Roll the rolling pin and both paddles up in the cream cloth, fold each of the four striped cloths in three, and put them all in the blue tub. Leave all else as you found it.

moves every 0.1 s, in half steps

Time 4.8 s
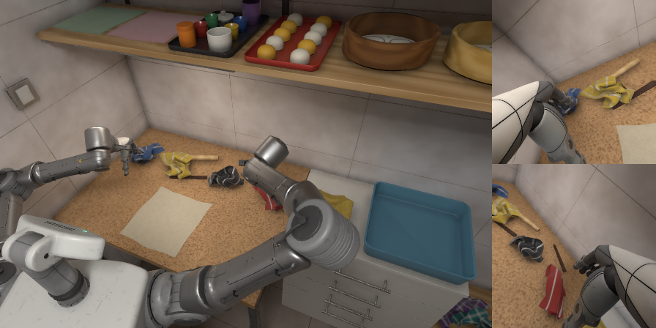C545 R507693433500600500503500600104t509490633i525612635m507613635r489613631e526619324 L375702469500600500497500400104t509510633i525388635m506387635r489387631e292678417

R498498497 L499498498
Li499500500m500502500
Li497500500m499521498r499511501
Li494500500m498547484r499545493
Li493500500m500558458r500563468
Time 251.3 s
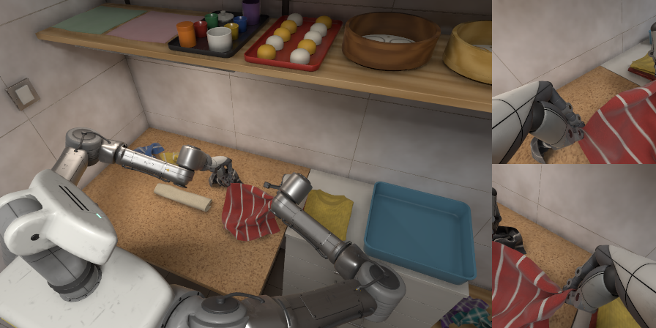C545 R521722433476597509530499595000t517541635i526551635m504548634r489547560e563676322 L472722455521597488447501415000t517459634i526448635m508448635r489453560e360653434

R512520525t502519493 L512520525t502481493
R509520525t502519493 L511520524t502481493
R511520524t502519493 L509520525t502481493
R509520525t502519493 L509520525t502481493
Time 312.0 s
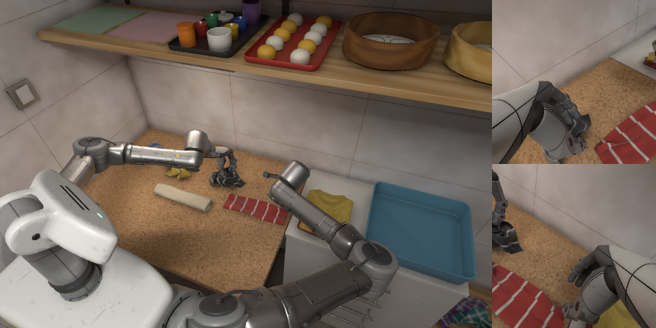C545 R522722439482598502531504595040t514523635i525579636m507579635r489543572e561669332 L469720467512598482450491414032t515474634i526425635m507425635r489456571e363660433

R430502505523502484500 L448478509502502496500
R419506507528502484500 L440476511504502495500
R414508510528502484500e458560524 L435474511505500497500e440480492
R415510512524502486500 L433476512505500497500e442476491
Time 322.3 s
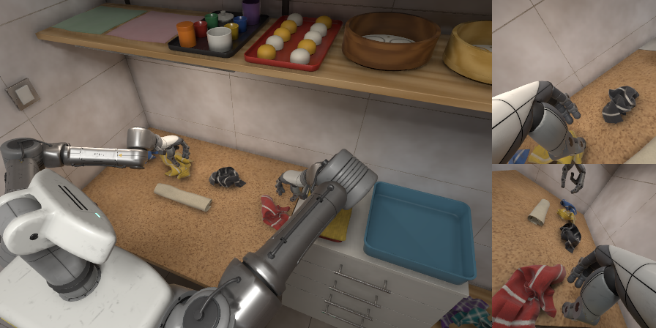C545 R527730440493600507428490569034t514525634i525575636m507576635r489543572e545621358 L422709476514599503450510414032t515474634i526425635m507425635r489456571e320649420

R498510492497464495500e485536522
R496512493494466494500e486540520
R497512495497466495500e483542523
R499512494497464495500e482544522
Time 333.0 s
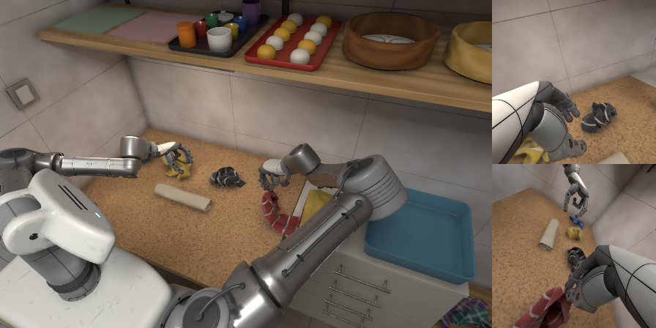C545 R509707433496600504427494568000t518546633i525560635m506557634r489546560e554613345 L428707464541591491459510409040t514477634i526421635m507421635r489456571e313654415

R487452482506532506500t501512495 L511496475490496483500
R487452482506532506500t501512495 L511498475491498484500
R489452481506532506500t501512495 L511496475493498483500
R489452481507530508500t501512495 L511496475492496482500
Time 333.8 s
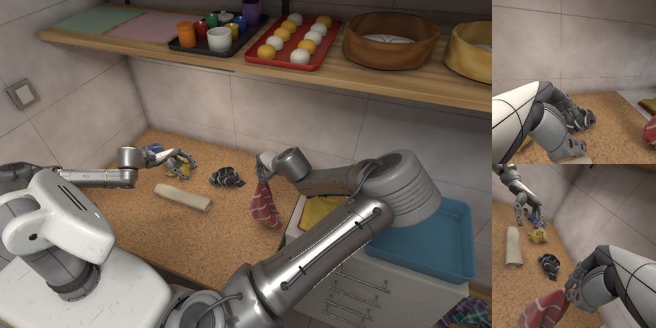C545 R505689427491598516462482591000t518546633i525560635m506557634r489546560e557598331 L434705455561577483466507406040t514477634i526421635m507421635r489456571e310665409

R491450480507530505500t501512495 L514498472490496478500e498536485
R494450481509530504500t501512495 L514498472490496478500e499542482
R492446482510530506500t501512495 L515498471489494476500
R492446482512528505500t501512495 L517500470489494476500
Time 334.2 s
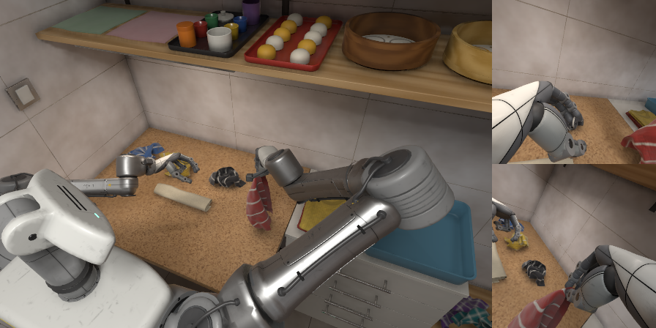C545 R503677423491596525487474596000t518546633i525560635m506557634r489546560e555591325 L438704449574564480470505405040t514477634i526421635m507421635r489456571e309674405

R492444482514528504500t501512495e502488478 L518500467490492474500
R491442480513528502500t501512495e504494479 L518500467490490471500
R493444479513528502500t501512495e498490485 L518500467489490469500
R492446482514526501500t501512495e492482491 L518500467490490471500
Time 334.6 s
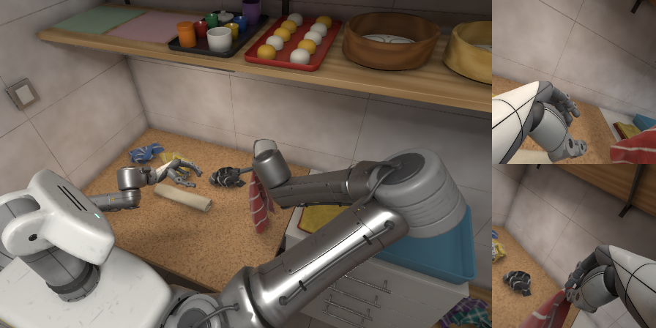C545 R502667420494594534505466594000t518546633i525560635m506557634r489546560e556588320 L441704443585549481476503403040t514477634i526421635m507421635r489456571e311691395

R493452483514522501500t501512495e489482497 L517500470491490473500
R493462488512518500500t501512495 L514502476493492479500
R495470491509512500500t501512495 L511502482493494483500
R497484495504506500500t501512495 L506500490497496490500
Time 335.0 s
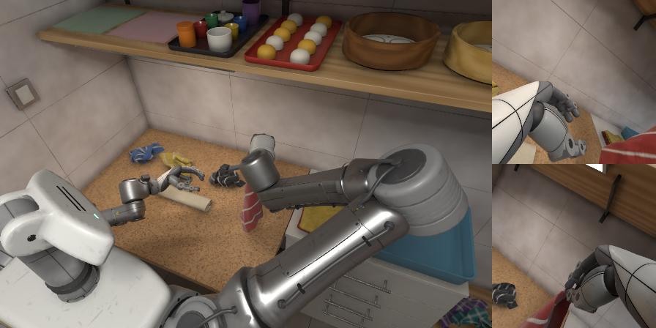C545 R500657418499590543519457588000t518546633i525560635m506557634r489546560e554584318 L445704438594531484483500401040t514477634i526421635m507421635r489456571e315706384

Rt501512495
Rt501512495
Rt501512495
Rt501512495
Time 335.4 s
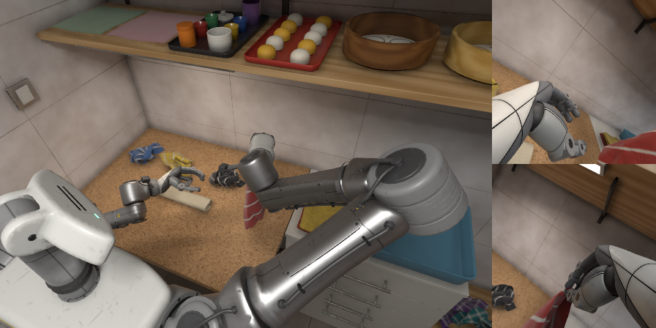C545 R500657418500590544520457588000t518546633i525560635m506557634r489546560e554584318 L445704438594530485484500401040t514477634i526421635m507421635r489456571e316708383

Rt501512495
R499498498t501512495
Rt501512495
Rt501512495 L499500498
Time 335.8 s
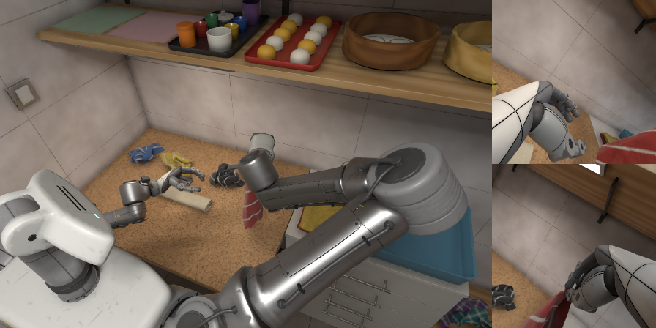C545 R500657418500590544520457588000t518546633i525560635m506557634r489546560e554584319 L445704438594530485484500401040t514477634i526421635m507421635r489456571e316708383

R499498498t501512495
Rt501512495
Rt501512495
Rt501512495
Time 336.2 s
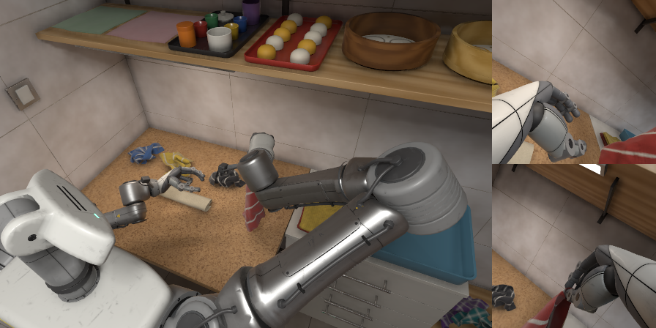C545 R500657418500590544520457588000t518546633i525560635m506557634r489546560e554584319 L445704438594530485484500401040t514477634i526421635m507421635r489456571e316708383

Rt501512495
Rt501512495
Rt501512495
Rt501512495
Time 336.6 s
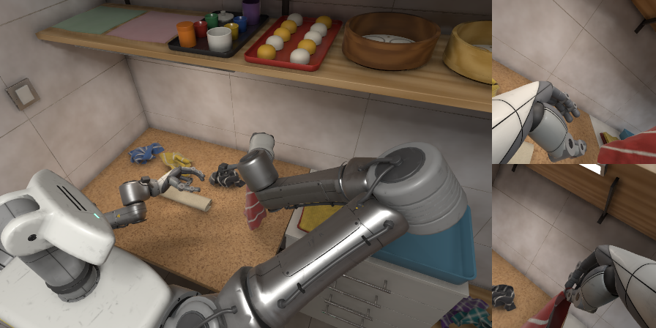C545 R500657418500590544520457588000t518546633i525560635m506557634r489546560e554584319 L445704438594530485484500401040t514477634i526421635m507421635r489456571e316708383

Rt501512495
Rt501512495
Rt501512495
Rt501512495
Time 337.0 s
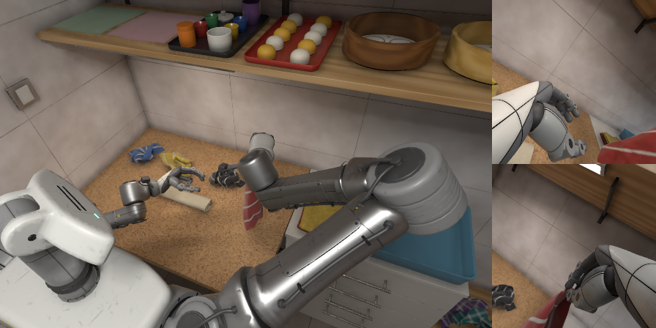C545 R500657418500590544520457588000t518546633i525560635m506557634r489546560e554584319 L445704438594530485484500401040t514477634i526421635m507421635r489456571e316708383

Rt501512495
Rt501512495
Rt501512495
Rt501512495
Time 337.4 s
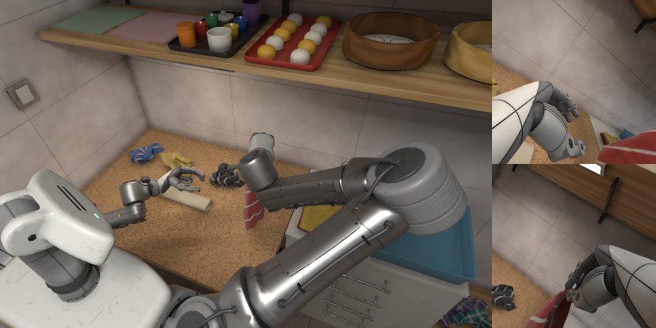C545 R500657418500590544520457588000t518546633i525560635m506557634r489546560e554584319 L445704438594530485484500401040t514477634i526421635m507421635r489456571e316708383

Rt501512495
Rt501512495
Rt501512495
Rt501512495
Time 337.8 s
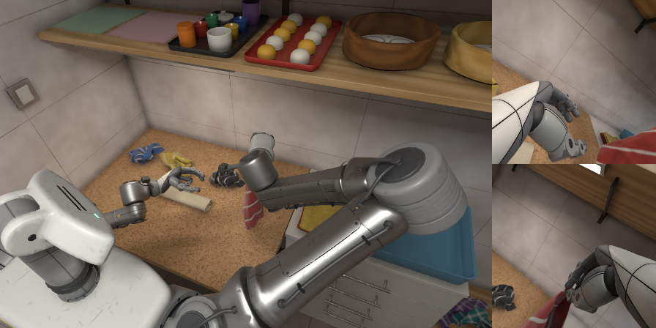C545 R500657418500590544520457588000t518546633i525560635m506557634r489546560e554584319 L445704438594530485484500401040t514477634i526421635m507421635r489456571e316708383

Rt501512495
Rt501512495
Rt501512495
Rt501512495
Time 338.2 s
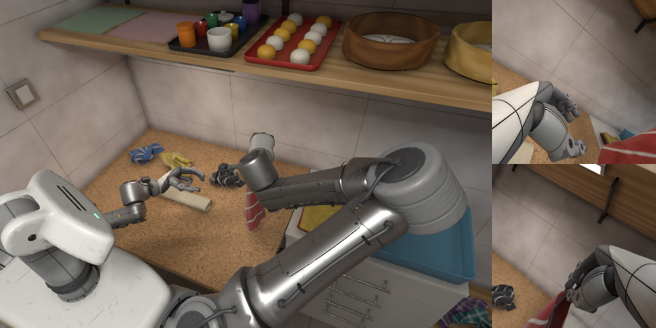C545 R500657418500590544520457588000t518546633i525560635m506557634r489546560e554584319 L445704438594530485484500401040t514477634i526421635m507421635r489456571e316708383

Rt501512495
Rt501512495
R499498498500502500500t501512495
R501498497500504500500t501512495 L501498493500498500500
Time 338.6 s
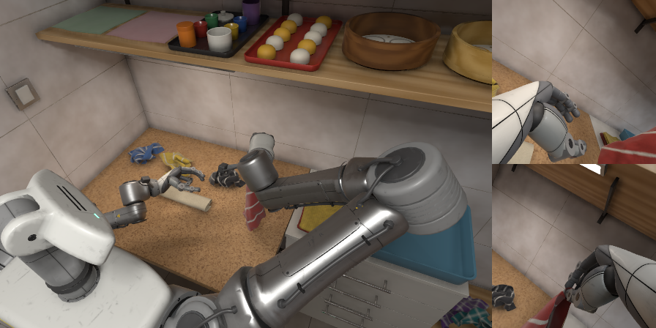C545 R500657418500590544520457588000t518546633i525560635m506557634r489546560e554584319 L445704438594530485484500401040t514477634i526421635m507421635r489456571e316708383

R501498497500508500500t501512495 L501498486500494500500
R502500499501514502500t501512495 L503500477501490502500
R502498499501518502500t501512495 L506500474501488502500
R503498498501522502500t501512495 L508500470501486502500
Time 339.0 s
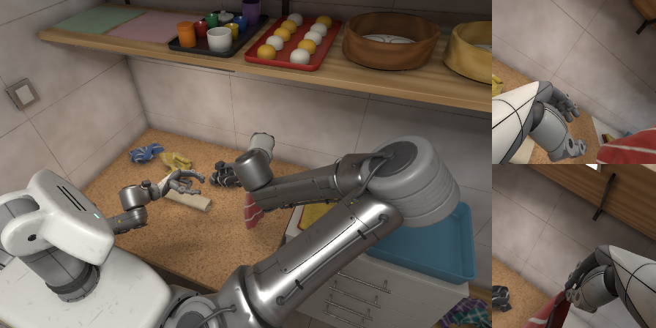C545 R501657418502590544527457586000t518546633i525560635m506557634r489546560e552583322 L446704435595530489489500401040t514477634i526421635m507421635r489456571e319714378

R502498499502524503500t501512495e476484530 L509500467499484503500
R502500499502524503500t501512496 L512500464499484503500
R502498499502524503500t501512496 L512502464500484500500
R502498499502526503500t501512495 L514502464500484500500e545542458
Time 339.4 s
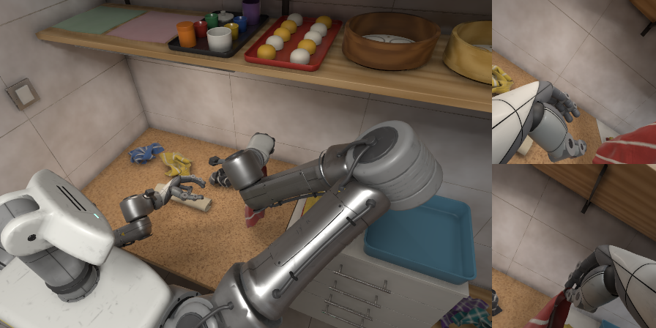C545 R502657419508589544544457579000t518546633i525560635m506557634r489546560e547580327 L448705428595532501501500400040t514477634i526421635m507421635r489456571e327723368

R503498498503526505500t501512495e490510531 L515502466499484503500
R504498500503524505500t501512495 L515500466499484503500
R504500500501524506500t501512495 L518502467499484503500
R503500501501524506500t501512495 L518502467501484502500
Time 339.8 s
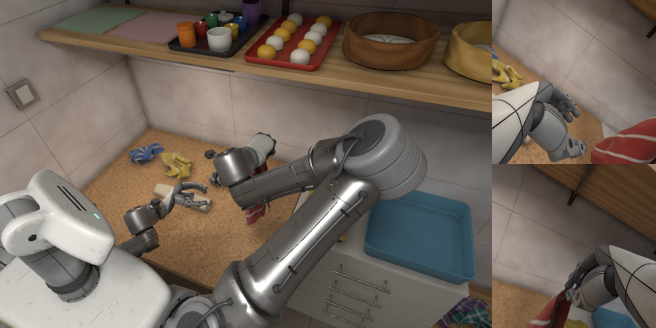C545 R503657419512589544559458569000t518546633i525560635m506557634r489546560e544580333 L451705422593533512513500401040t514477634i526421635m507421635r489456571e337731359

R502498499503524505500t501512495 L519500469501484502500
R502498499503524505500t501512495 L519502469500484500500
R503498498503524505500t501512495 L520504470498486501500
R503498501504522507500t501512495 L523504471499486503500e554518465
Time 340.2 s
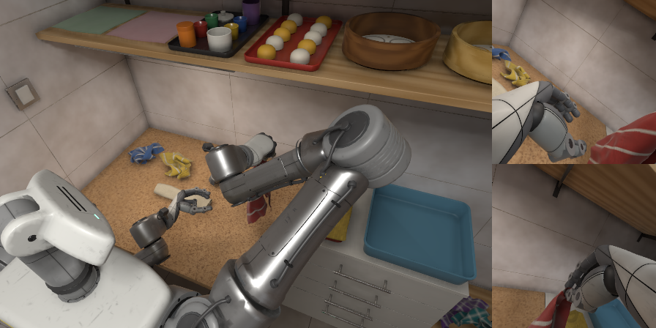C545 R504657419515589543572460557000t518546633i525560635m506557634r489546560e540579337 L455706416591534523525500403040t514477634i526421635m507421635r489456571e348736349

R503498501504522507500t501512495 L523502471499486503500e553514468
R503500501504522507500t501512495 L524502470499486503500e547510478
R502500499505524509500t501512495 L526504469498486501500e537506497
R502500499505524509500t501512495 L527504471500486500500e534502511
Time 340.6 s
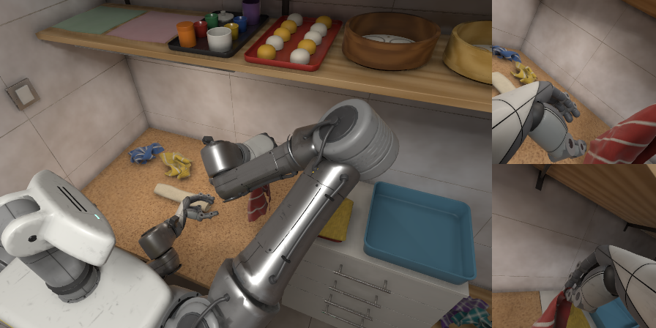C545 R505657420517589543582463544000t518546633i525560635m506557634r489546560e537579341 L460707411587536532535500406040t514477634i526421635m507421635r489456571e358738344

R503500501505522509500t501512495 L528504473501486502500e535502517
R504500500506522510500t501512495 L528502473499486503500e537500520
R504500500504522511500t501512495 L530504472498486501500e540500521
R503500498504522511500t501512495 L532504471498486501500e546500508
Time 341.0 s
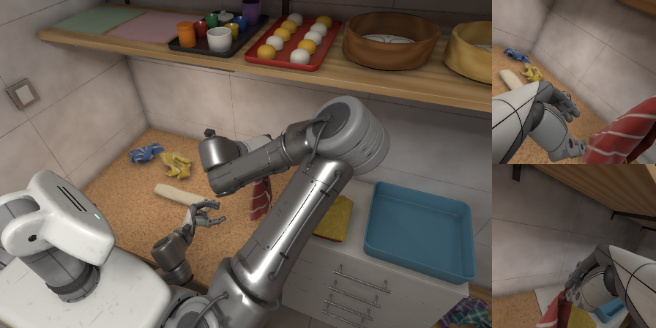C545 R506658420517588544591469528000t518546633i525560635m506557634r489546560e535579344 L466708406583537541545500411040t514477634i526421635m507421635r489456571e365739347

R502500499506520510500t501512495 L532504471499486503500
R502500499506520510500t501512495 L529504474499488503500
R502500499506518510500t501512495 L527504478499490503500
R502500499505514509500t501512495 L524502482498492501500
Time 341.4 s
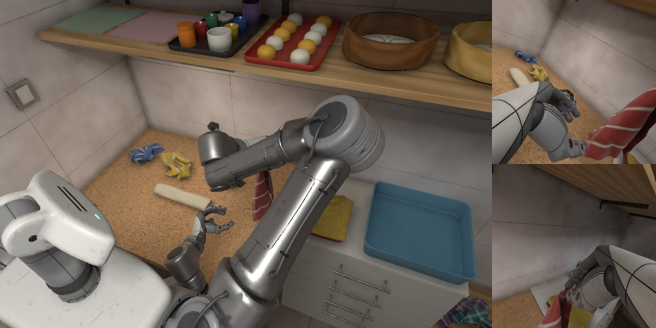C545 R507658420516588545596475514000t518546633i525560635m506557634r489546560e534580345 L472709401578539549553500415040t514477634i526421635m507421635r489456571e376739343

R500500500503512505500t501512495e513524511 L517502486500492500500
R500500500502508503500t501512495 L510502490500496500500
Rt501512495
Rt501512495
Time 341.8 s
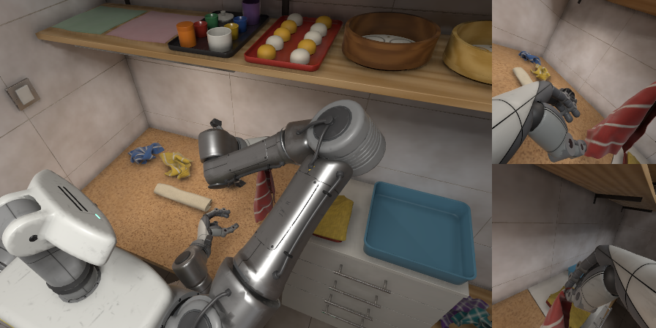C545 R507658421516588545597478508000t518546633i525560635m506557634r489546560e536583347 L475710399576539551556500417040t514477634i526421635m507421635r489456571e380739341

R496496498t501512495
Rt501512495
Rt501512495 L497498499
Rt501512495
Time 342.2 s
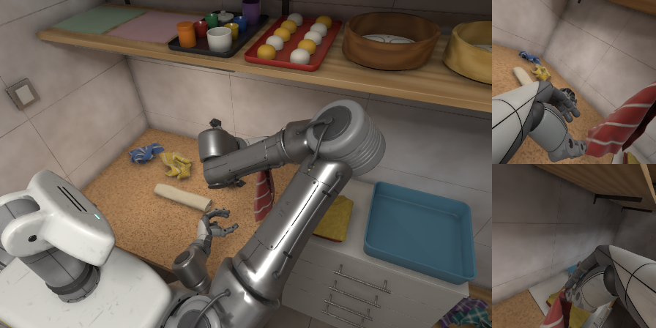C545 R507658420516588545597478508000t518546633i525560635m506557634r489546560e536583346 L475710399577539551556500417040t514477634i526421635m507421635r489456571e380739341

Rt501512495 L497500502
Rt501512495
Rt501512495
Rt501512495
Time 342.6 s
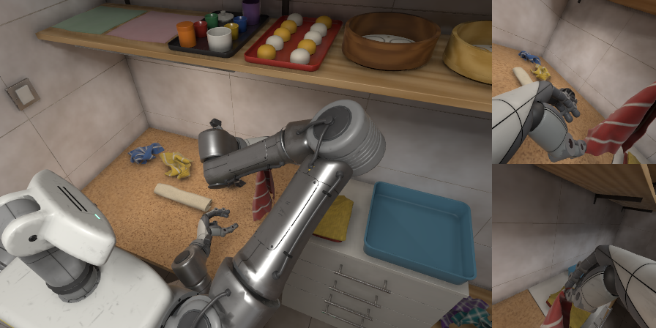C545 R507658421516588545597478508000t518546633i525560635m506557634r489546560e536583346 L475710399577539551556500417040t514477634i526421635m507421635r489456571e379739341

Rt501512495
Rt501512495
Rt501512495
Rt501512495 L497498499
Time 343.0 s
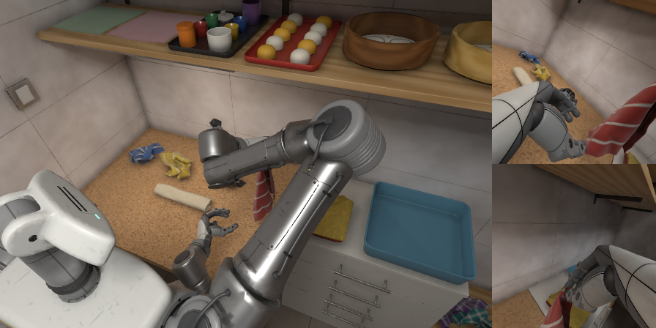C545 R507658420516588545597478508000t518546633i525560635m506557634r489546560e536583346 L475710399577539551556500417040t514477634i526421635m507421635r489456571e379739341

Rt501512495
Rt501512495
Rt501512495
Rt501512495
Rt501512495
Rt501512495
Rt501512495
R496498498499498498500t501512495 L496498500
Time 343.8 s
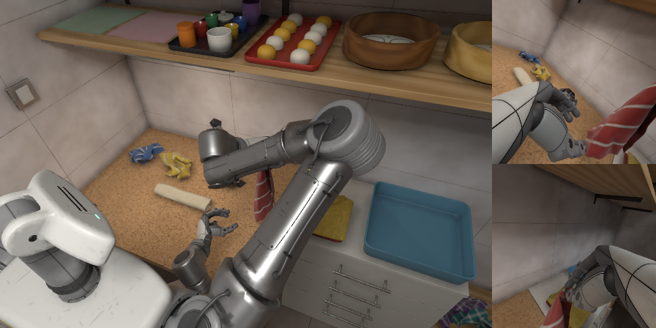C545 R507658420516588545597478508000t518546633i525560635m506557634r489546560e536583346 L474710399577539551556500417040t514477634i526421635m507421635r489456571e379739341

R494494497500494496500t501512495 L490496503500504500500
R493492495499490494500t501512495 L483494507501508497500e475502521
R493488495497486490500t501512495 L479492512502510496500e463502528
R490486494496482489500t501512495 L475492517502512496500
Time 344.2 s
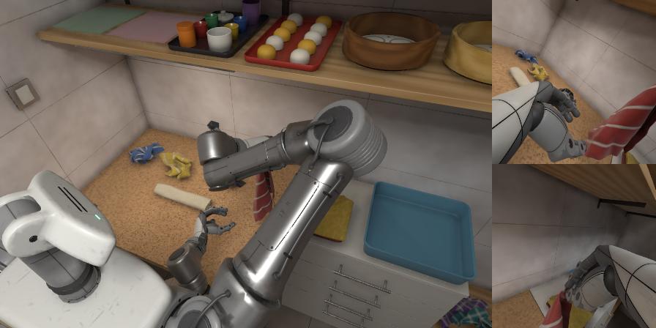C545 R506657420517588545595474515000t518546633i525560635m506557634r489546560e536582346 L472709401579538548552500414040t514477634i526421635m507421635r489456571e375739344

R488482495495480487500t501512495 L473490518502514496500
R487482494495478487500t501512495 L470490517502516496500
R489480493495478487500t501512495 L470490517504516495500
R489480493495478487500t501512495 L471492519503516494500
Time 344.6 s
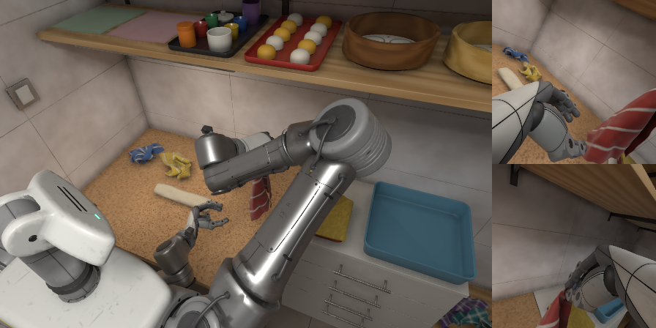C545 R505654419518588545590467528000t518546633i525560635m506557634r489546560e537580343 L468707404584535541543500410040t514477634i526421635m507421635r489456571e364738349

R489480493496478489500t501512495 L474494519502516495500e440488536
R487478494496478489500t501512495 L477494520502516495500e441486538
R487478494497476490500t501512495 L478492517503516494500e444484534
R489478493497476490500t501512495 L478492517502514492500e443482530
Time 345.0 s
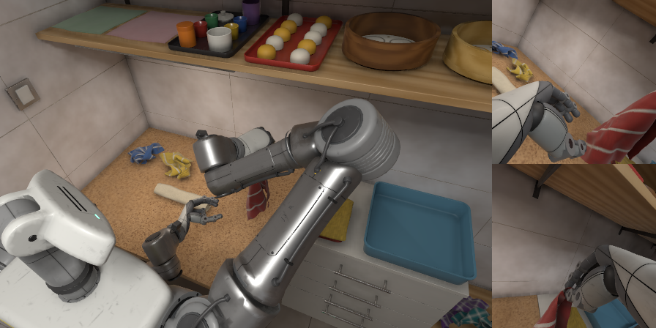C545 R502650418519588545581461543000t518546633i525560635m506557634r489546560e538578339 L463706408590531531532500405040t514477634i526421635m507421635r489456571e352736356

R489478493497476490500t501512495 L478494517502514492500e445480529
R486476492498476492500t501512495 L482496517502516492500
R487476494498476492500t501512495 L482496517502516495500
R489474493498476492500t501512495 L484496516502514495500
